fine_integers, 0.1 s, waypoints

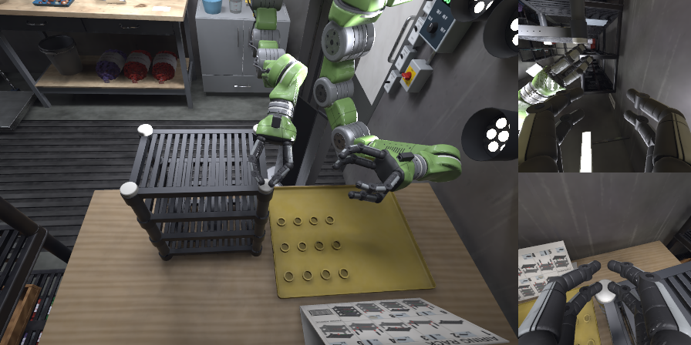R 517 405 454, 60 55 -58, 68 -73 0, 9, tips 18 -13 147, 18 12 147, -18 12 147, -18 -11 147. L 390 522 513, 93 -37 9, 37 93 0, 62, tips 18 39 147, 18 -39 147, -18 -39 147, -18 39 147. Base. Camera 772 667 947, -40 -46 -79, -81 59 7
51724,40501,45377,-23577,-9307,-12109,865,1842,-1252,14682,1842,1213,14679,-1842,1180,14717,-1842,-1145,14702,39034,52225,51267,2803,14605,-3043,6170,1829,3904,14672,1842,-3866,14687,-1842,-3907,14667,-1842,3900,14658,0,0,0

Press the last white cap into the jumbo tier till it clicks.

51714,40499,46379,-23587,-9252,-12007,2980,1842,-2552,14682,1842,2513,14679,-1842,2980,14617,-1842,-2845,14702,39004,52204,51268,2803,14606,-3045,6189,1829,3921,14672,1842,-3852,14682,-1842,-3942,14670,-1842,3874,14705,-1,-39,-1
